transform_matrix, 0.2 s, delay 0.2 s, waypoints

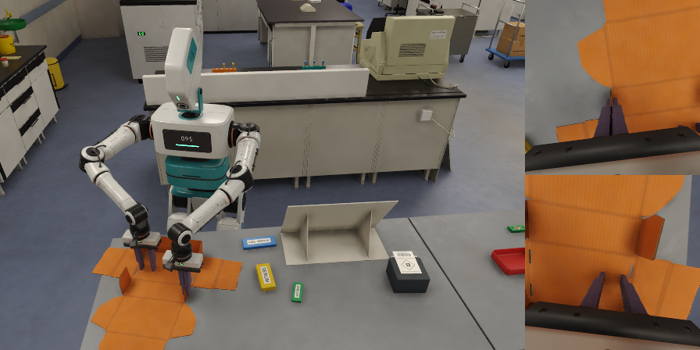R 514 -78 15, 0 0 -100, 1 -100 0, 36. L 619 114 34, 4 0 -100, 1 -100 0, 2. Base. Camera 1526 519 1164, -83 -12 -55, -15 99 1
right matrix: 1.000 0.010 0.005 0.514 0.010 -1.000 -0.001 -0.078 0.005 0.001 -1.000 0.015; gripper: 0.036
left matrix: 0.999 0.005 0.039 0.619 0.005 -1.000 -0.001 0.114 0.039 0.001 -0.999 0.034; gripper: 0.002
base: 0.000 0.000 0.000

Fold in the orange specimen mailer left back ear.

right matrix: 1.000 0.007 -0.002 0.512 0.007 -1.000 0.003 -0.079 -0.002 -0.003 -1.000 0.004
left matrix: 0.952 0.009 0.306 0.609 0.006 -1.000 0.009 0.113 0.306 -0.007 -0.952 0.039; gripper: 0.000
